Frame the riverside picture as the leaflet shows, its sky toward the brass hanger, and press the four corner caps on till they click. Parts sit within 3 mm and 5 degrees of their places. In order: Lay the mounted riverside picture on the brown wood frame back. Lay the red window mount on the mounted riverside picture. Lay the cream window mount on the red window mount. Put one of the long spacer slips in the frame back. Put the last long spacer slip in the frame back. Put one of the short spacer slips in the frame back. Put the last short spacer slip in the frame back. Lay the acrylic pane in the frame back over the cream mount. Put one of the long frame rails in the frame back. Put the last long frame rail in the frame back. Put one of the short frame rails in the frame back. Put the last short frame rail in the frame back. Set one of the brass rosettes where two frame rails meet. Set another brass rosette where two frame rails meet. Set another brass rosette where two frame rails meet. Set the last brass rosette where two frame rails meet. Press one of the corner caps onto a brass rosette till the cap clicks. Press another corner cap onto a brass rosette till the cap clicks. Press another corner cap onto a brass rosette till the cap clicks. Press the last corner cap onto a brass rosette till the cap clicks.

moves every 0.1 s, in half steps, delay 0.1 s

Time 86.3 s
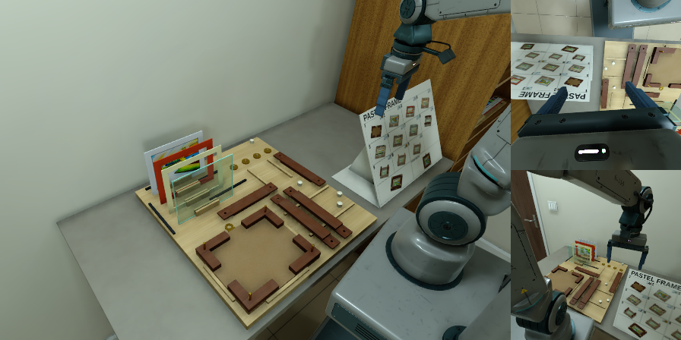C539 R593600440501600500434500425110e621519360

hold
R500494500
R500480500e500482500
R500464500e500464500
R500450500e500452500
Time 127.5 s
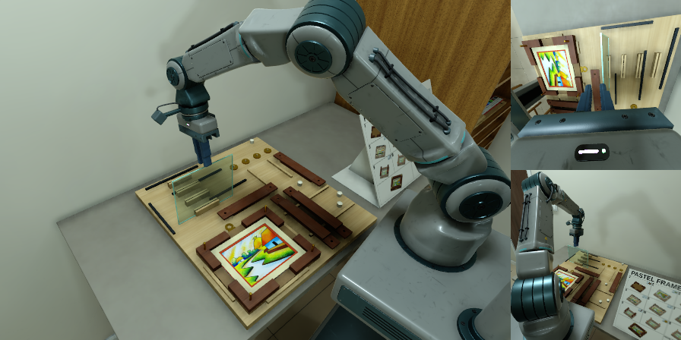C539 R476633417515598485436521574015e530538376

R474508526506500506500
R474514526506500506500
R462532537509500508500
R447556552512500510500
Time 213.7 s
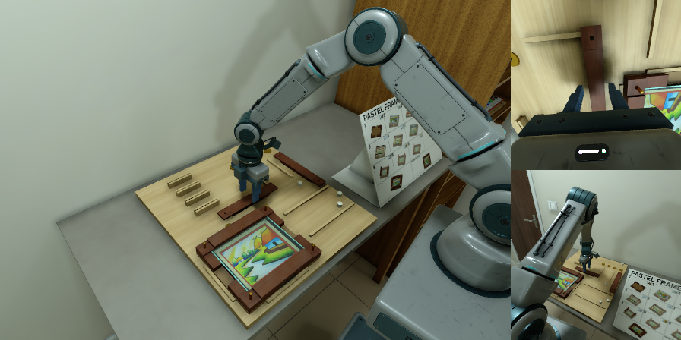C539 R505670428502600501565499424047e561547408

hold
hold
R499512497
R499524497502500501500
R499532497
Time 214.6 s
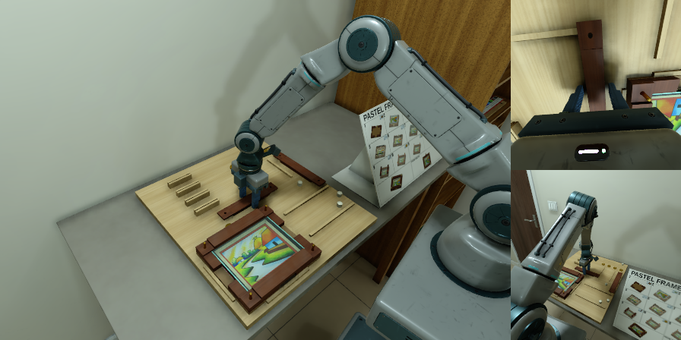C539 R505676428501600501565500424047e559551409

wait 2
R500500500500500500460
R500500500500500500460
R500500500500500500465
hold
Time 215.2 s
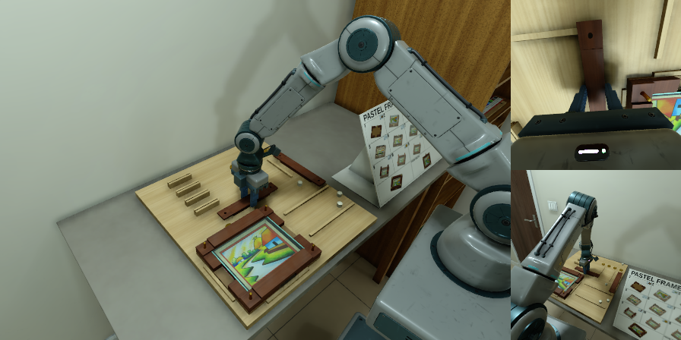C539 R505676428501600501565500424033e559551409

R501492498
R499480497
R499470494500502500500
R498472492500506500500
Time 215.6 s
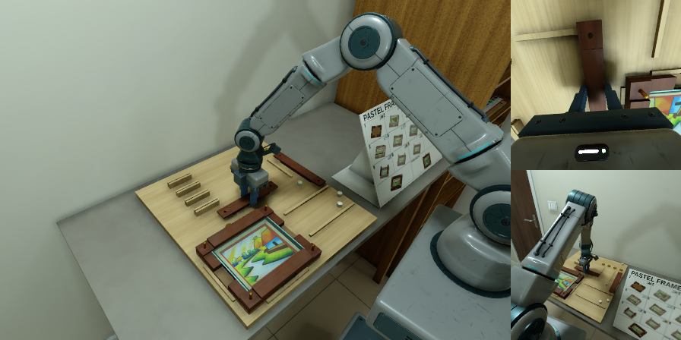C539 R505674427501600501565500424033e559550408

R498472482500514500500
R495466468500522500500
R491460459500526500500
R491460456500528500500
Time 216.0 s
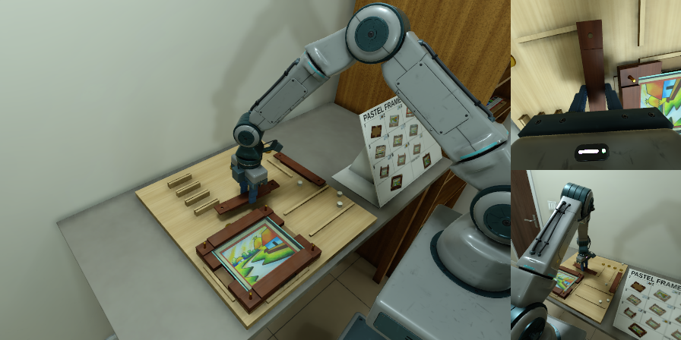C539 R504667423501600501556501417033e560545404

R493468460497528501500
R495478468497524501500
R493486460500528500500
R486488436500544500500
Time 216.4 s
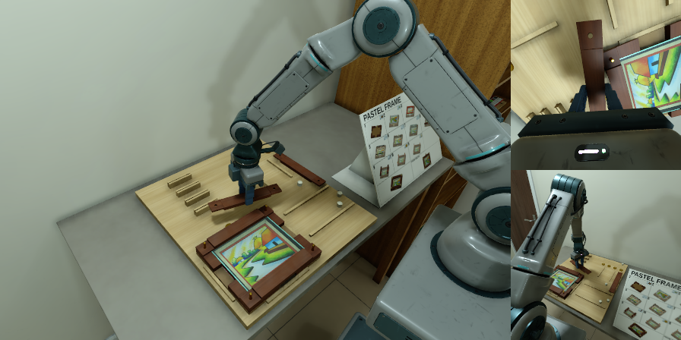C539 R503662414501600500537500407033e559538396

R482486410500560500500
R481488397500568500500
R480490394500572500500
R479494393500574500500
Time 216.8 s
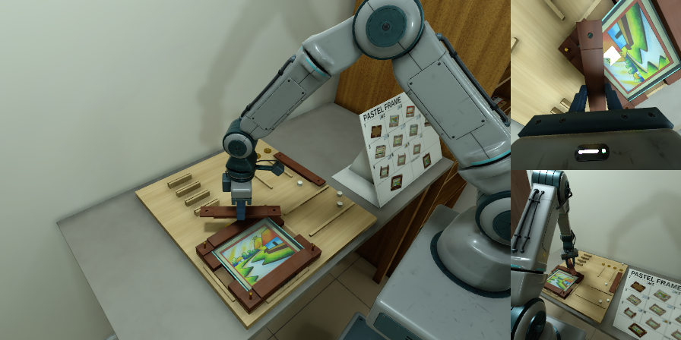C539 R499659395501600500493501400033e554534381

R479494396499572502500
R480494399499570502500
R483494415497558501500
R488496437498542499500
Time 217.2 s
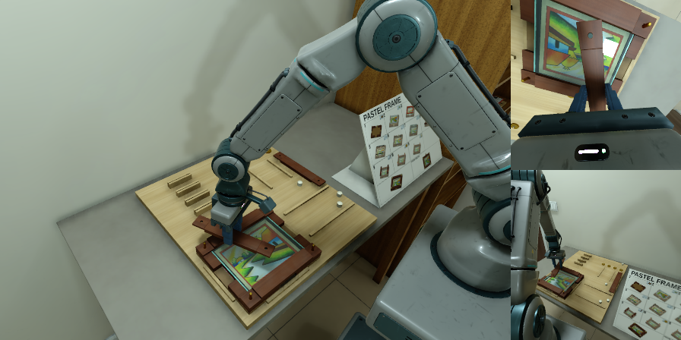C539 R495658375501600500448500415033e550532366

R492500457500530500500
R493508462500528500500
R493514462500526500500
R494516465500524500500
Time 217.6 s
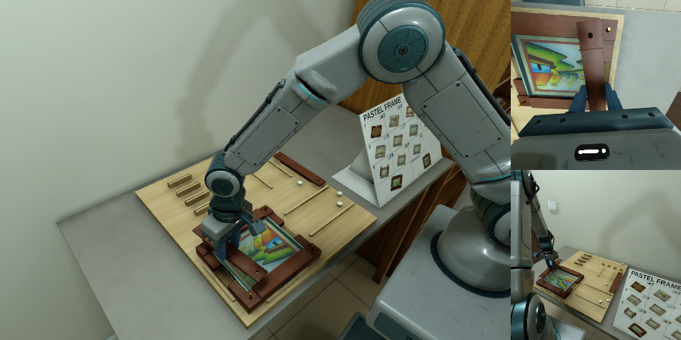C539 R494659367501600499433500426033e549532360

R496516473500518500500
R496518483500512500500
R497514493
R499508497
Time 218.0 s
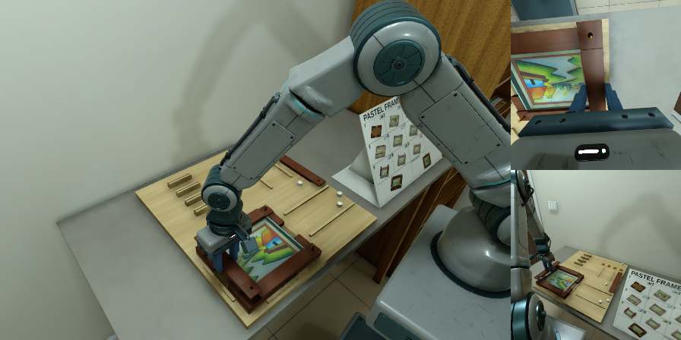C539 R493663362501600500425501434033e546535355

hold
hold
hold
hold
R501506503
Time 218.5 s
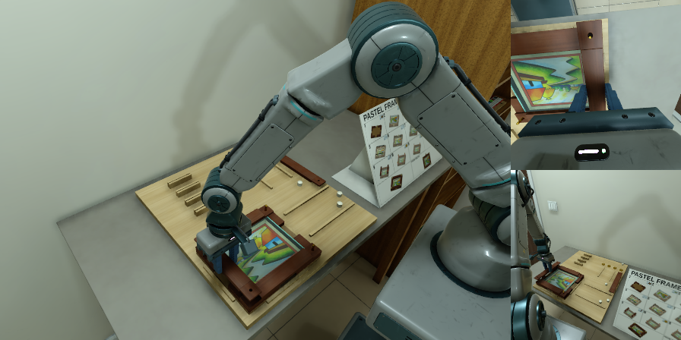C539 R493663362501600500425500434033e546535356

R501512506499502502500
R501514506
R501510503
R500508500
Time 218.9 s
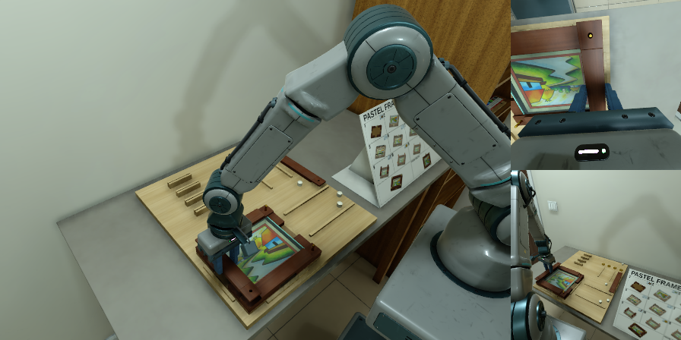C539 R493666363500600499424500435033e545536356

R498510499
R499512497
R499512497
R498512496
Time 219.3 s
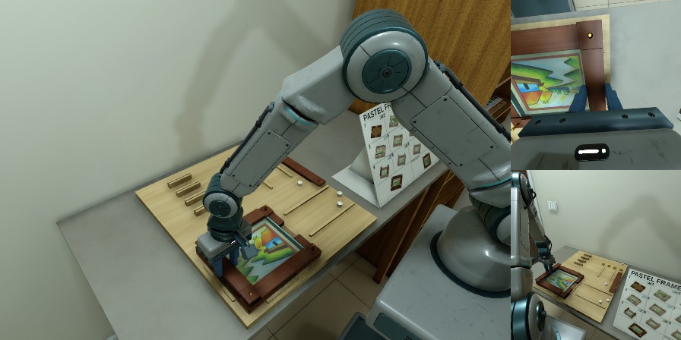C539 R493668363500600499424500435033e544538356

R497512498
R498512499
R498512499
hold
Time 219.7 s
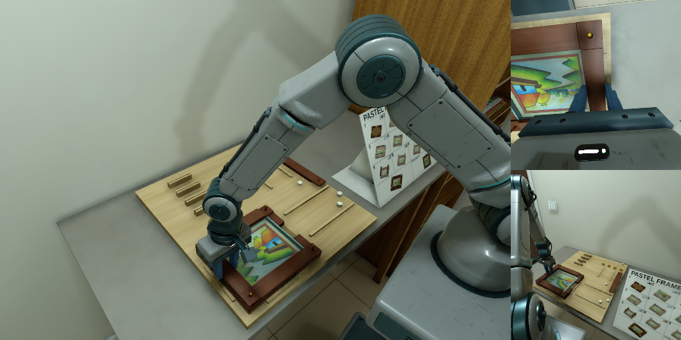C539 R493670363501600499424500435033e543539356

hold
hold
R498500499500500500514
hold
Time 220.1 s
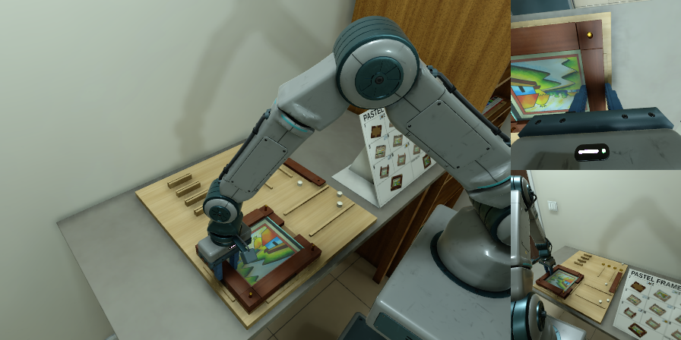C539 R493671363500600499424500435046e543540356

hold
R502500501
R502492501
R502478501
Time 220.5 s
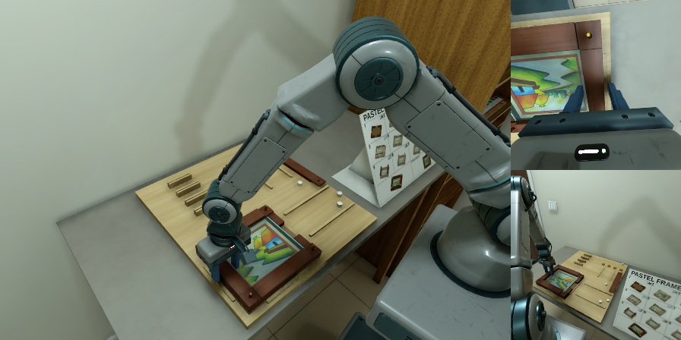C539 R493670363501600499424500435047e543540356

R503470507
R505472510
R510476521
R517474533
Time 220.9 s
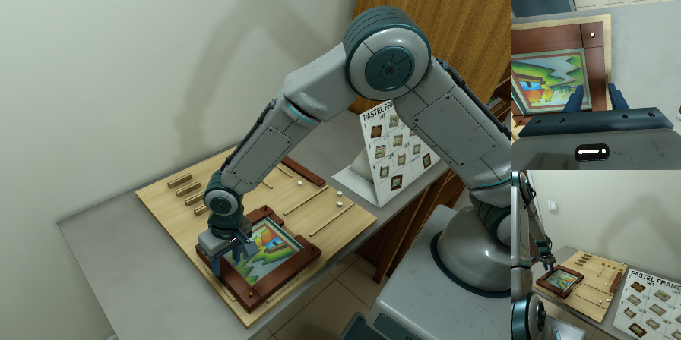C539 R494666364500600499424500435047e545537357

R520474539
R517484533
R518494535
R525500550
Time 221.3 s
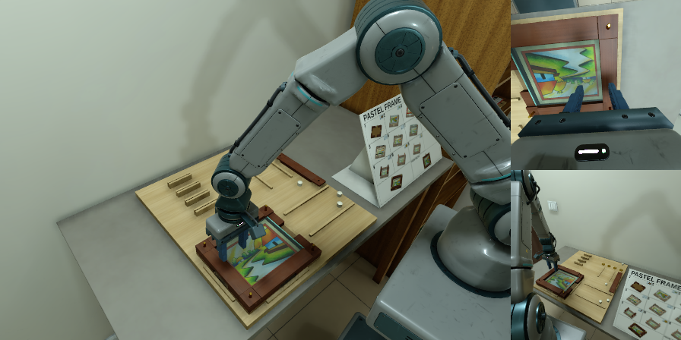C539 R497661371500600499424500435047e549533360

R538500577
R552500600
R559500615500498500500
R562500621
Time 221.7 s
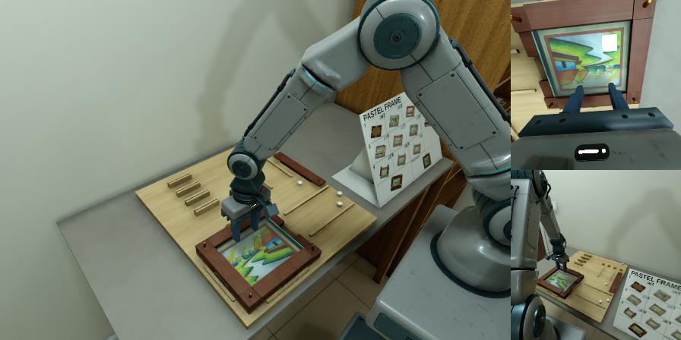C539 R505662387500600499424500435047e552531369

R562500621
R563500620
R561500618
R562502621
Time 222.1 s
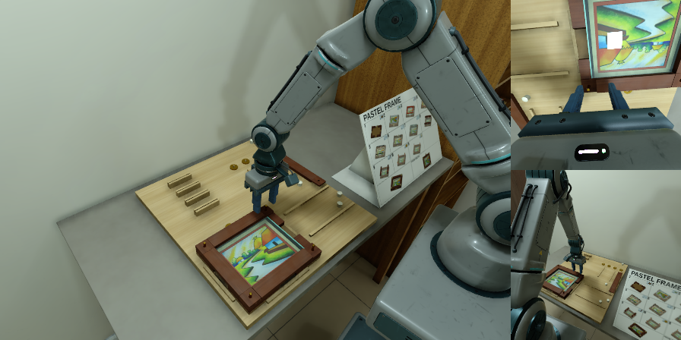C539 R518661411500600499425499434047e559530384

R562502621503498499500
R562502621
R561502618
R561502618
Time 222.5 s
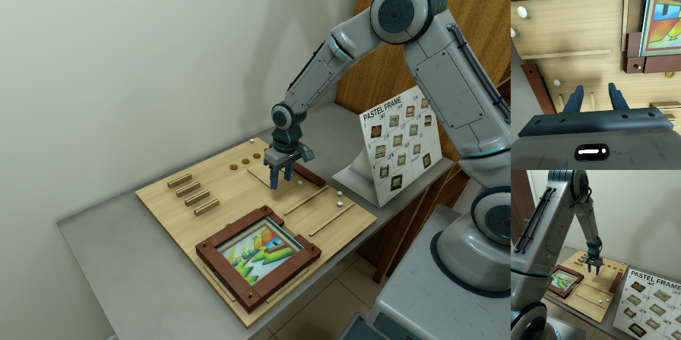C539 R530662435500600500426500433047e567532398

R559502612500500500500
R552502600
R541502577
R525502550
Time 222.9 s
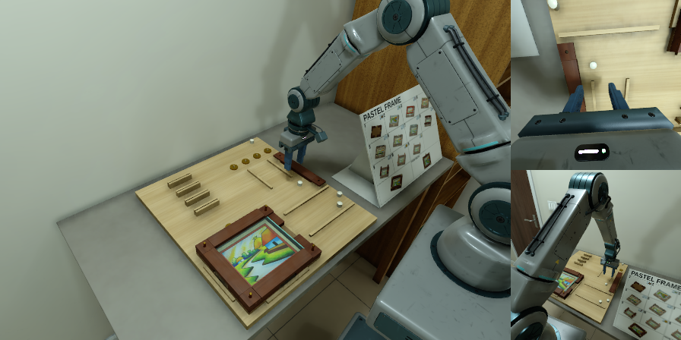C539 R541662457500600499426500433047e575537410

R517508533
R518518535
R518524538
R516522530
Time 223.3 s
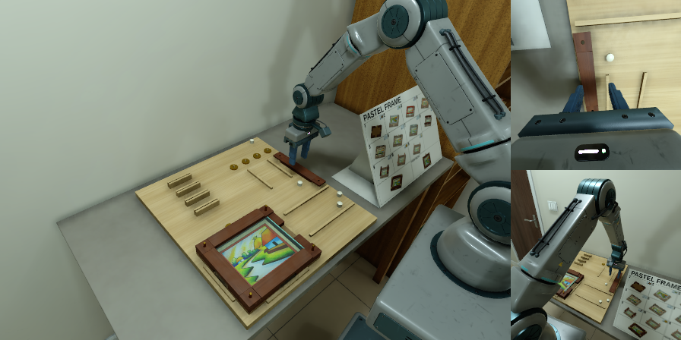C539 R545665465500600499426500433047e578540415

R508520517
R505524510
R503524507
R502514504
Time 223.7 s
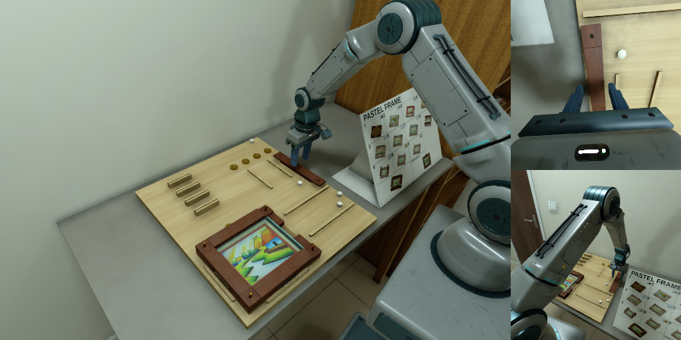C539 R547670469500600499426500433047e578545419

hold
hold
hold
hold
R499512494500498500500
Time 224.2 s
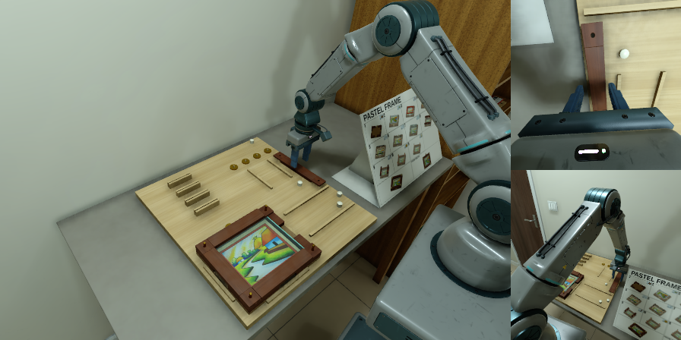C539 R547671469500600500426500433047e578546420

R498524492
R497530493
R498526499
R500518500
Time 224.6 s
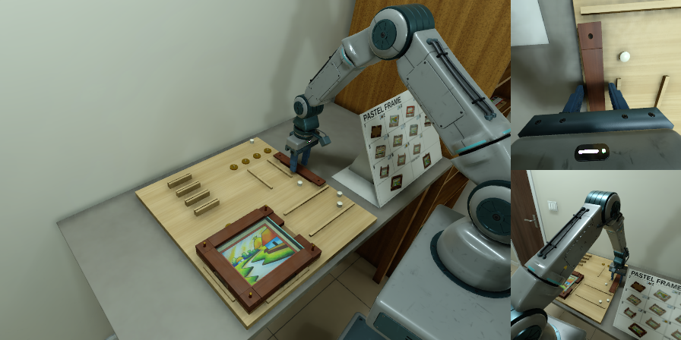C539 R547675468500600499426500432047e577548421

hold
hold
hold
hold
R500500500500500500460
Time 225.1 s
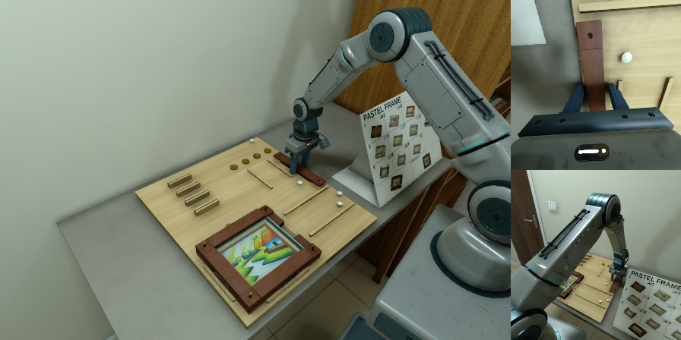C539 R547677468500600500426500432047e576549422

R500500500500500500460
R500500500500500500467
hold
R501492498
R499478497
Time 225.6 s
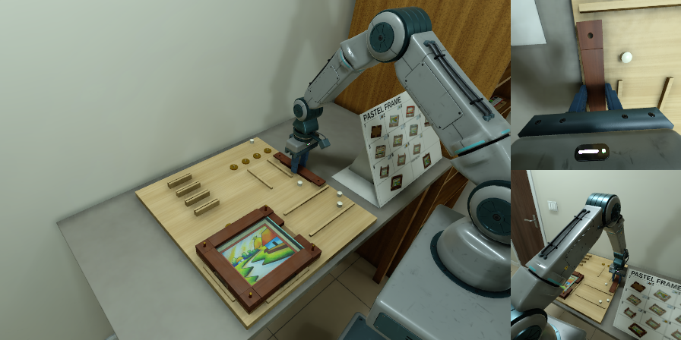C539 R547677468500600499426500432033e576549422

R499468494
R498470489
R496474476
R492470464
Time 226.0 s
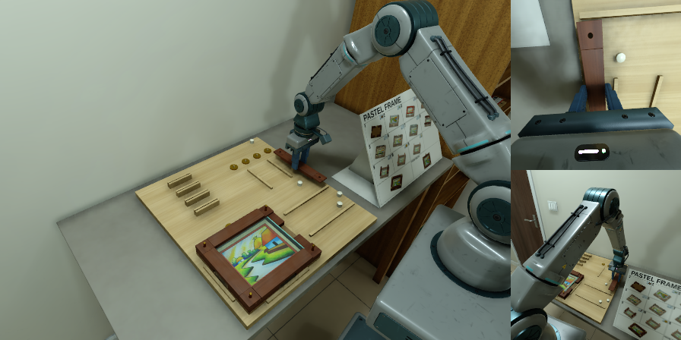C539 R546671465500600500426500433033e577544418

R491470459
R492478464
R493486460
R487488439
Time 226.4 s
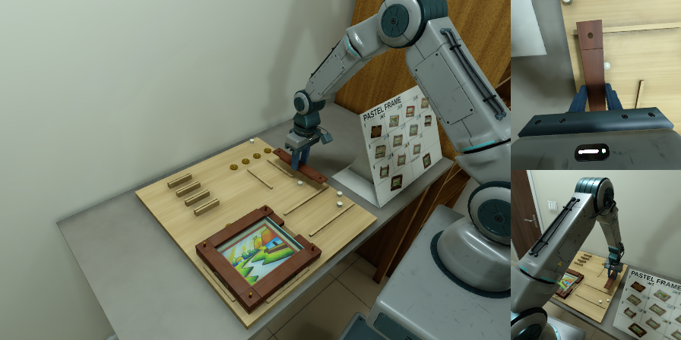C539 R545666458500600500426500433033e576538413

R478484409
R474482383500502500500
R472480370
R473480366498502499500
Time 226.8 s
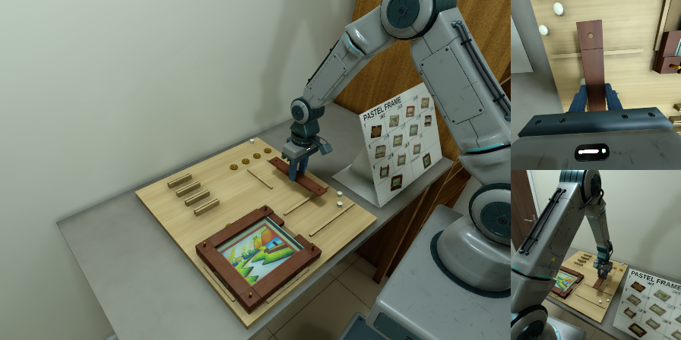C539 R541663439500600500426500433033e574533405

R473480368
R473480373
R476482389
R482486414499502502500
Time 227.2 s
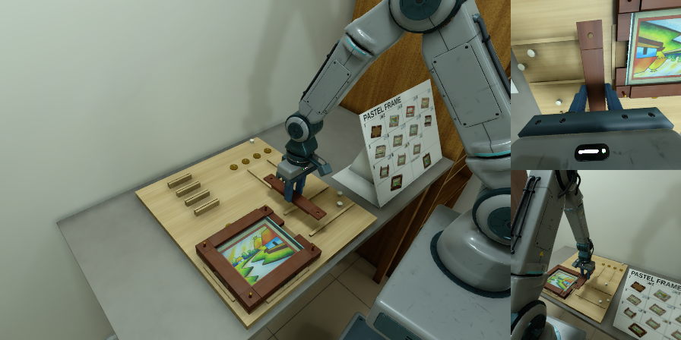C539 R535659413501600500425500433033e570525389

R488496442
R491504459
R492512464
R492516461
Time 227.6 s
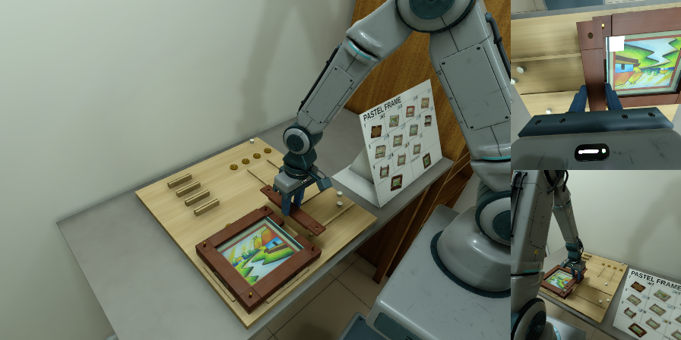C539 R533659402500600499425500434033e568522381

R493520467
R497520479
R498516492
R499508497
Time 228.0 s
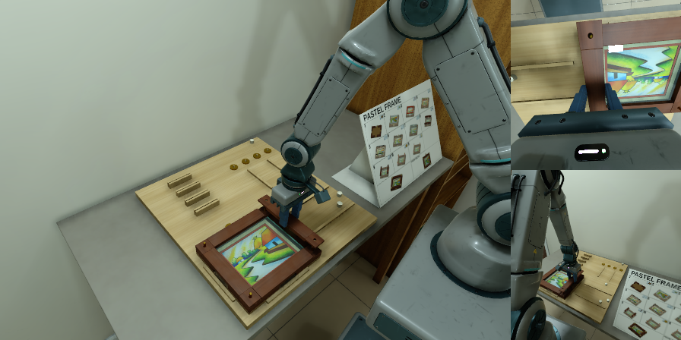C539 R532662396500600499425500434033e564524379

hold
hold
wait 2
R501506503501500498500
R502512504
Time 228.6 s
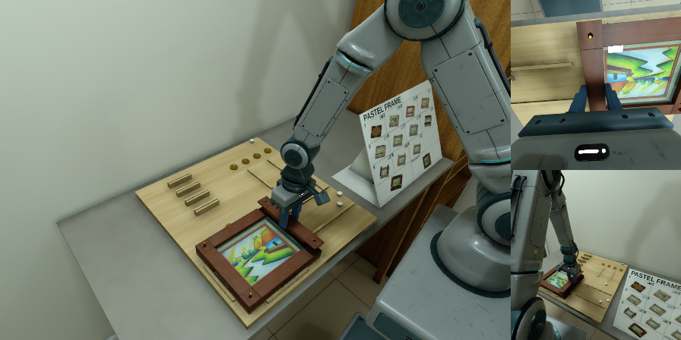C539 R532663396500600499425500434033e564524379

R502514501503500499500
R502510501
R501508498
R500510500
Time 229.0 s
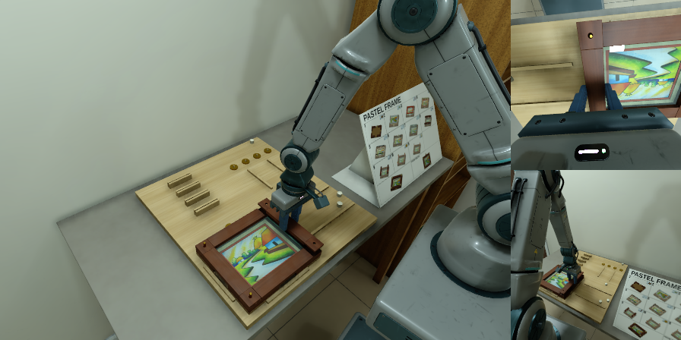C539 R532666396501600501425501434033e562526379

R501512503
R502512504
R503512502
R503512502
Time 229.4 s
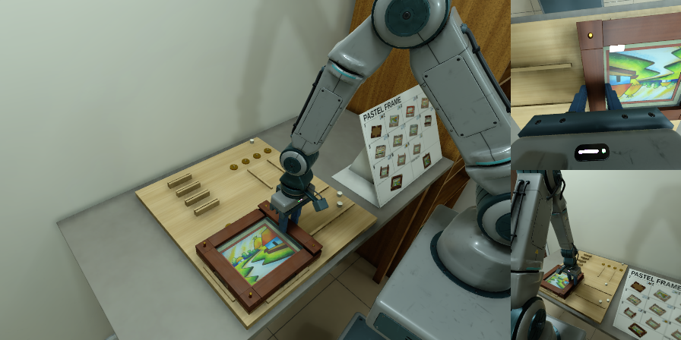C539 R532668396500600500424501434033e560528380

R503514502
R502512501
R502508501
hold
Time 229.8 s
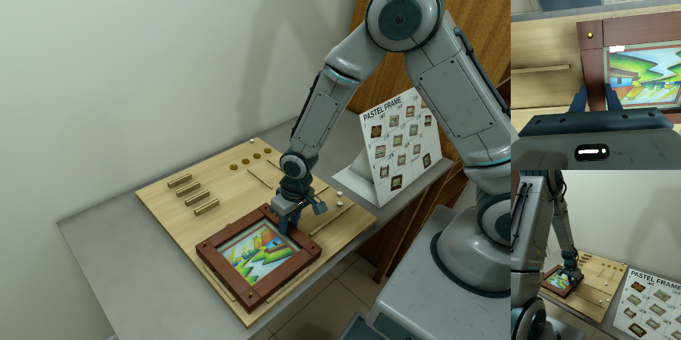C539 R532670396500600500424501434033e559529381

hold
R502500501500500500510
R502500501500500500509
hold
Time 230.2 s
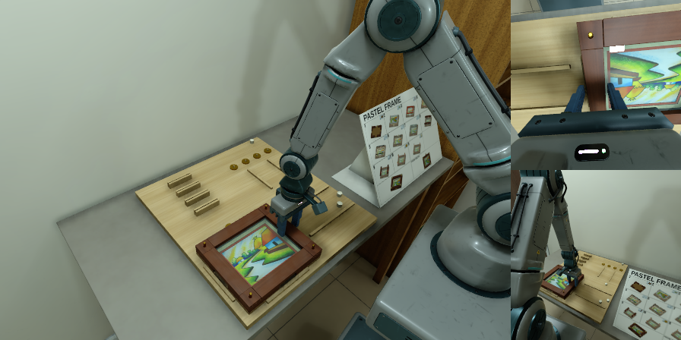C539 R532671396501600500424501435043e558529381

R500500500
R500498500
R501484503
R500472504
R499470509
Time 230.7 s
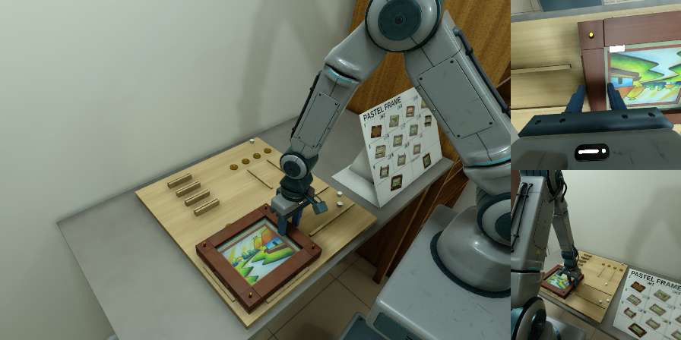C539 R532669397501600500424501434042e560527380

R497476515
R492476531
R490474541
R491480540
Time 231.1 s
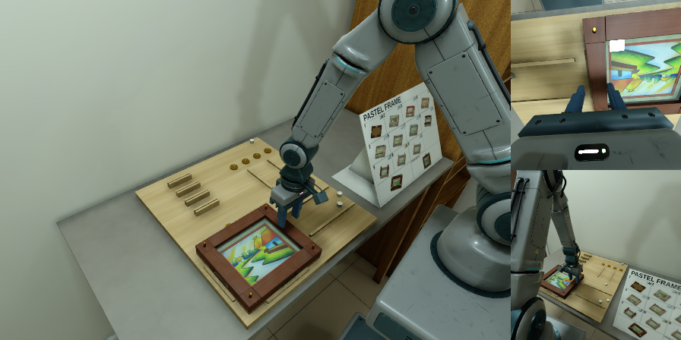C539 R531663401501600500424501434042e564525381

R493490533
R491498540
R489500550
R491500547
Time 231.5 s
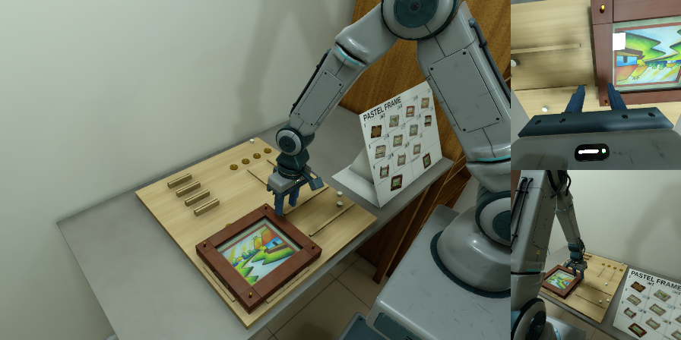C539 R530661408501600500424501434042e565526384

R491500539
R487502553
R481502581
R477504609
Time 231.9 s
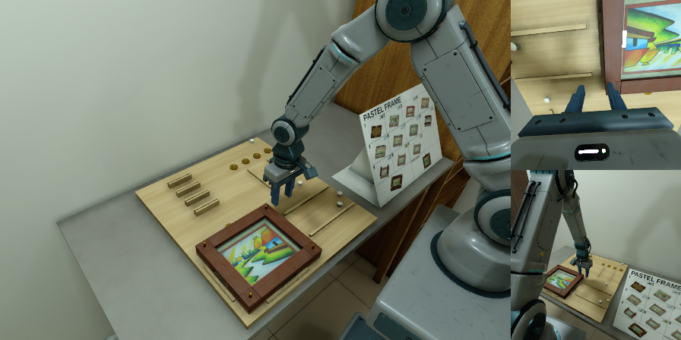C539 R528661417501600500425501434042e564528389

R473504626
R472506632500500500500
R471506634
R471506634
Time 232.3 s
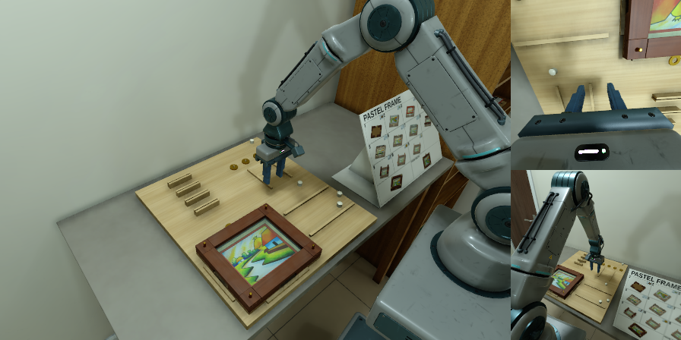C539 R521663444501600500424500435042e563541405

R470506631
R474506621
R476506606
R483502575
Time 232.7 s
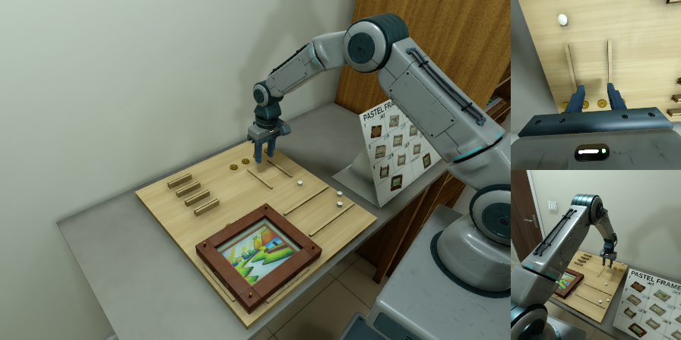C539 R516664470501600499424500435042e562557416

R488504547
R489512538
R490522541
R492526538500500500500
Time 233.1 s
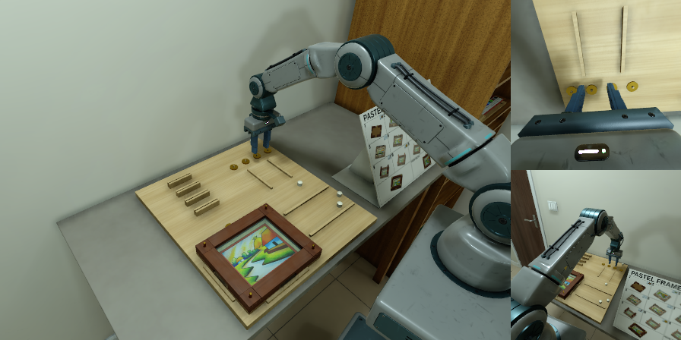C539 R513666481501600500424500435042e562568421

R494522527
R496522514
R497526508
R500520504
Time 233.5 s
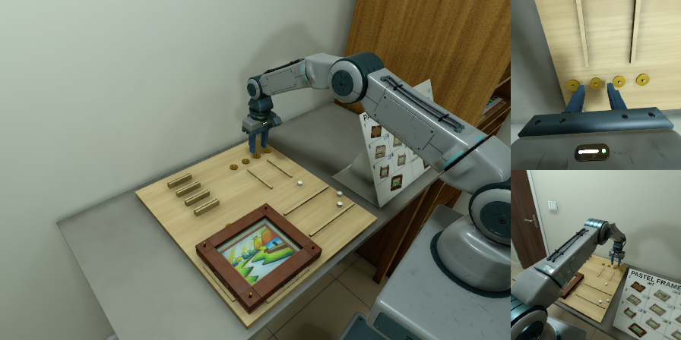C539 R512670485501600500424500435042e561574423

hold
hold
hold
hold
R497508501
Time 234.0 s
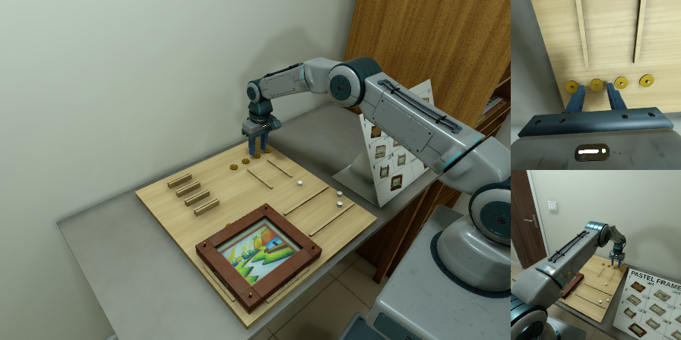C539 R512673486501600500424500435042e561576424

R497518501
R498526499
R498522499499500502500
R500512500
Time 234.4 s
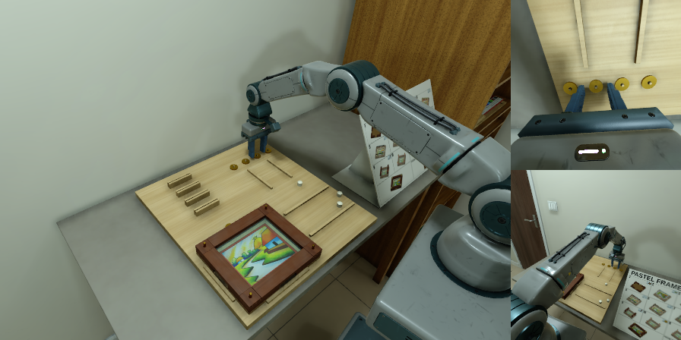C539 R512676486501600500424500435042e560579424

hold
R500502500
hold
R500500500
